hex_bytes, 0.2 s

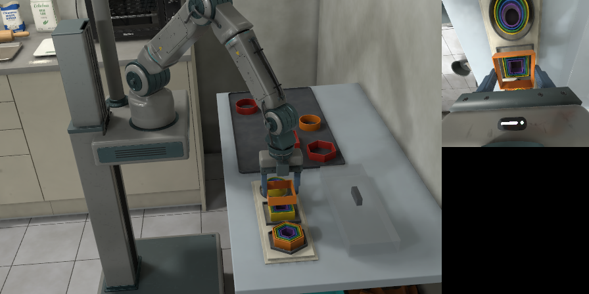R 113 861 1157, -1 100 0, 100 1 5, 75. Base. Camera 949, -3 52 85, 100 6 0

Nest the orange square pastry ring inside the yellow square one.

7B3807853800800800574800800800
